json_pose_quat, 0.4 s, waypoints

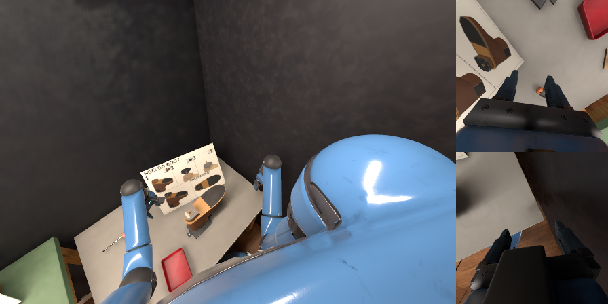R 352 -425 175, 7 -7 -99, -2 -100 7, 94. L 526 141 157, -3 0 -100, -69 72 2, 55. Base. Camera 95 -40 935, 56 -33 -76, -51 -86 0
{"right": {"position": [0.352, -0.425, 0.175], "rotation": [0.036, 0.999, -0.009, 0.036], "gripper": 0.094}, "left": {"position": [0.526, 0.141, 0.157], "rotation": [0.015, 0.371, -0.928, -0.005], "gripper": 0.055}, "base": [0.000, 0.000, 0.000]}

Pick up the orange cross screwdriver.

{"right": {"position": [0.353, -0.425, 0.174]}, "left": {"position": [0.529, 0.157, 0.150], "rotation": [0.016, 0.410, -0.912, -0.004]}}
